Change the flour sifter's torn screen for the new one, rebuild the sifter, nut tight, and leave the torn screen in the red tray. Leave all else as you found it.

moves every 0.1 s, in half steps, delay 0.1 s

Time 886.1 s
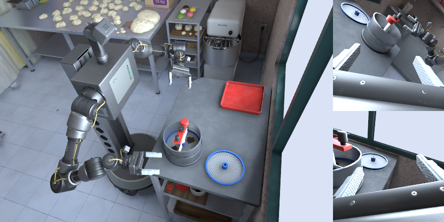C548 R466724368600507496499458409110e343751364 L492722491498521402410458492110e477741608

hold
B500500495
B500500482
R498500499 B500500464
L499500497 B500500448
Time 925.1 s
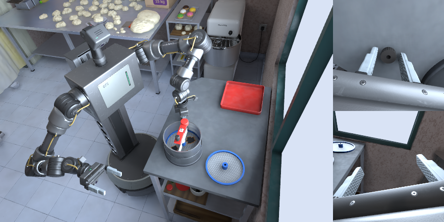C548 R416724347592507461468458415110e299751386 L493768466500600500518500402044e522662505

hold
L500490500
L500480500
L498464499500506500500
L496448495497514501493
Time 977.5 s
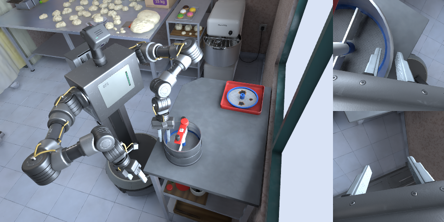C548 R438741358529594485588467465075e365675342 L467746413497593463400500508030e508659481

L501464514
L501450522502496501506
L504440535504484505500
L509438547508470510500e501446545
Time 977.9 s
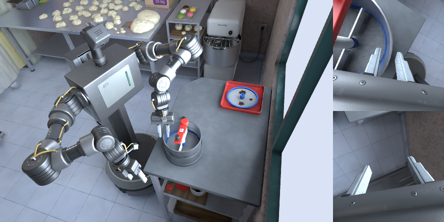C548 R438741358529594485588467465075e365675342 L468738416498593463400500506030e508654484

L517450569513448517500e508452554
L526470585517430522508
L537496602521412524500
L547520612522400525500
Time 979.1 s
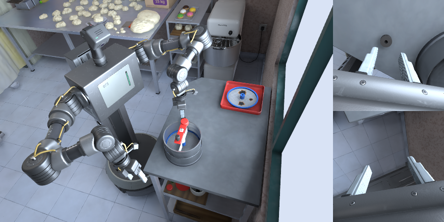C548 R438741358529594485588467465075e365674342 L492755465500600498512498401044e524660511

L504520505503492499500
hold
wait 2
L500504500
L500512500
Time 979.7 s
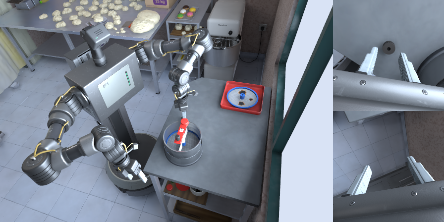C548 R438741358529594485588467465075e365674342 L493759466500600500518500402044e525664511

L500524500
L500532500
L498536499
L498532499
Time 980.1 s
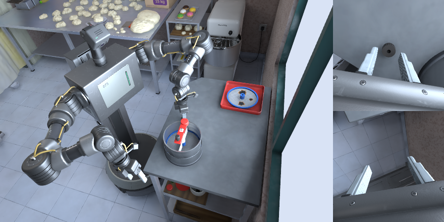C548 R438741358529594485588467465075e365674342 L493763466500600500518500402044e525668510

L498524499
L500514500
hold
hold
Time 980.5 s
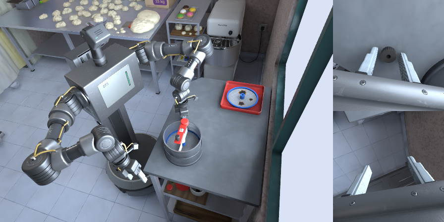C548 R438741358529594485588467465075e365674342 L493768466500600500518500402044e526672508

hold
L500500500500500500473
hold
hold
hold
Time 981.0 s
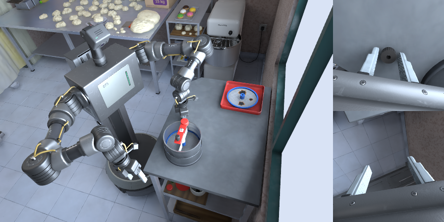C548 R438741358529594485588467465075e365674342 L493768466500600500518500402032e526672509

hold
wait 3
L500492500
L498484499
L499464495500496500500
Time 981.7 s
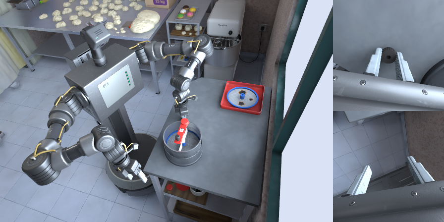C548 R438741358529594485588467465075e365674342 L493767466500600500518500402028e526672509

L497446486500490500500e488454500
L494422475500476500500e480436495
L493408465500460500500e473426491
L491398453500438500500
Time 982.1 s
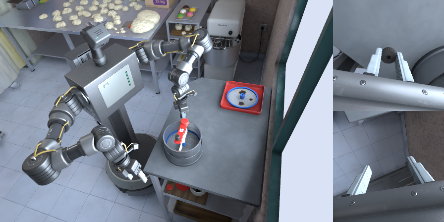C548 R438741358529595485588467465075e365675342 L492755462500600500529500404028e524663509

L491394441500420500500e454414475
L489396433500408500500e447418468
L489400428500404500500e444428464
L491406422500400500500e439434458
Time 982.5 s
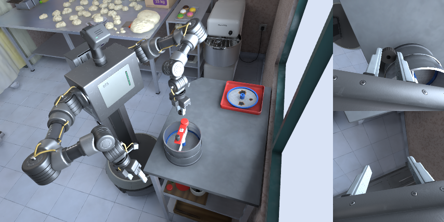C548 R438741358529595485588467465075e365674342 L490735450500600500575500434028e515647504

L495412415500400500500e434440451
L499422408500400500500e428448441
L502432403500400500500e428464433
L505448403498408499500e428476429
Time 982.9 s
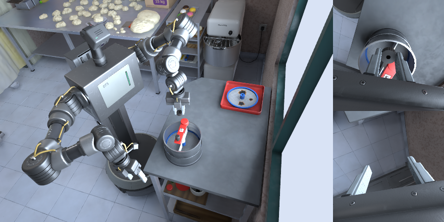C548 R438741358529594485588467465075e365674342 L489717433500600501600500498028e502635495

L507464411498420499500e436496429
L508478428498440499500e449508437
L506494448500458500500e467516450
L505502468498476499500
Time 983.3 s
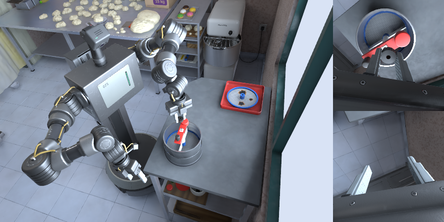C548 R438741358529594485588467465075e365675342 L490711416500600500588500547028e489633481

L503504483498488499500
hold
L500502500
hold
hold
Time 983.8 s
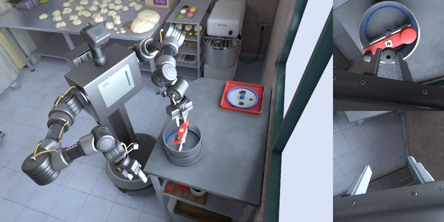C548 R438741358529594485588467465075e365674342 L491711413500600500584500554028e487635477

hold
L500506500
L499512502
L499524502
L501532503
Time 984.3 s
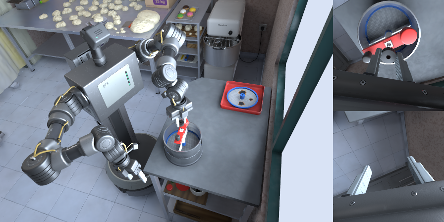C548 R438741358529594485588467465075e365674342 L491713413500600500584500554028e488636476

L502534501
L500532500
L500526500
L499522502
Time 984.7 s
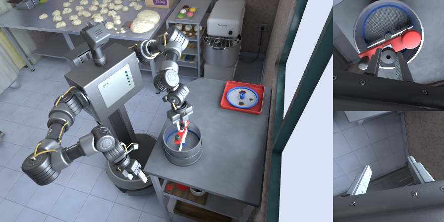C548 R438741358529594485588467465075e365674342 L491720413500600500584500554028e491639476

L500516500
L500512500
hold
hold
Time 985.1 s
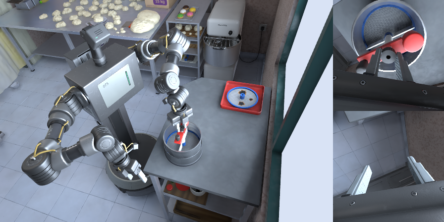C548 R438741358529594485588467465075e365674342 L491723413500600500584500554028e492641475

L500502500500550500500
L500502500500598500500e479478499
L500502500501626498500
L500502500501628498500
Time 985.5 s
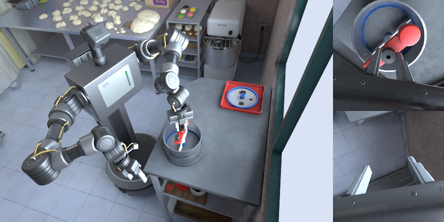C548 R438741358529594485588467466075e365674342 L491723413500600500599500515028e491639476

L500502500500628500500
L500502500500630500500e474474501
L500502500501628498500e479482499
L500502500501626498500
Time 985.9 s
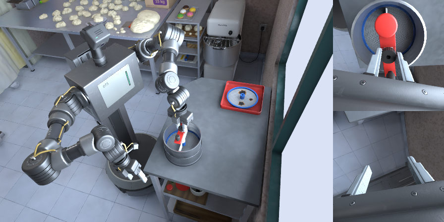C548 R438741358529594485588467465075e365674342 L491723413500600500581500441028e486635476

L500502500500628500500e497500501
L500502500500628500500e500500500
L499502502500628500500e503502499
L499502502500628500500e503500499
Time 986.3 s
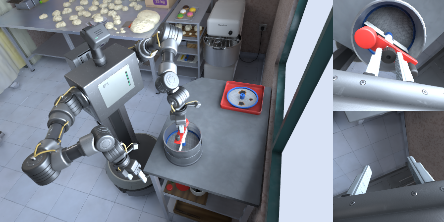C548 R438741358529594485588467465075e365675342 L491723413500600500494500400028e485633476

L499502502500628500500e504504500
L499502502500628500500e502502501
L499502502500628500500e500500500
L499502502500628500500e500500500
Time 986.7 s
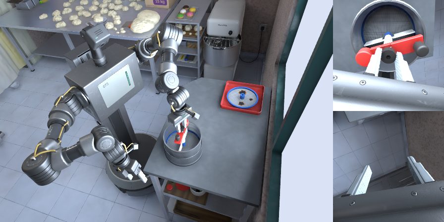C548 R438741358529594485588467465075e365674342 L491723413500600500419500441028e485633476

L499502502500628500500e502500501
L499502502500626500500e502502501
L501502503500626500500e503502499
L501502503500628500500e500500500
